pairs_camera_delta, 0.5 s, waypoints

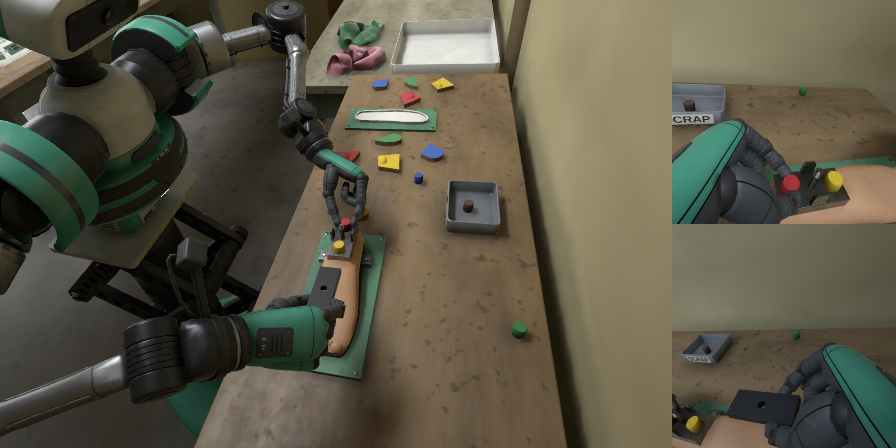R -22 107 538, 25 -9 96, 97 9 -25, 14, tips 15 27 124, 15 67 125, 6 45 62, -10 43 56, -22 42 51. L 17 -9 730, -3 100 -1, -98 -3 18, 6, tips 15 -33 124, 15 -63 125, 6 -45 63, -10 -43 56, -22 -42 51. Base. Camera 595, -11 -71 -70

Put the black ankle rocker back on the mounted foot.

R: position x=+0 y=+0 z=+0 grip=-14 thumb thumb_x=+4 thumb_y=+33 thumb_z=-13 index index_x=+6 index_y=-33 index_z=-15 middle middle_x=+0 middle_y=+0 middle_z=+1 ring ring_x=+0 ring_y=-1 ring_z=+0 little little_x=+0 little_y=+0 little_z=+0 | L: position x=+1 y=+3 z=+3 grip=-6 thumb thumb_x=+1 thumb_y=-6 thumb_z=-2 index index_x=+1 index_y=+6 index_z=-2 middle middle_x=+0 middle_y=+0 middle_z=+1 ring ring_x=+0 ring_y=+0 ring_z=+0 little little_x=+0 little_y=+0 little_z=+0 | base forward=+0 left=+0 turn_left=+0.0
